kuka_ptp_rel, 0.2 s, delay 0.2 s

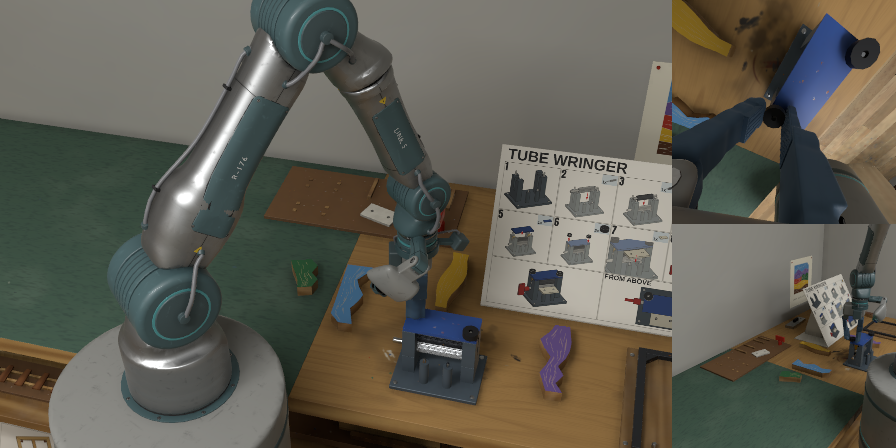R joints 28 30 127 0 23 -147, 402 -197 123, 0 0 -100, -87 -49 0, 24. Torso joints 265. Base. Camera -662 -732 1238, 66 43 -62, 52 -85 -3

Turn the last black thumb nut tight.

PTP_REL {A1 -0.14, A2 -0.23, A3 0.35, A4 0.61, A5 -0.24, A6 10.86}
GRIP(13.9)
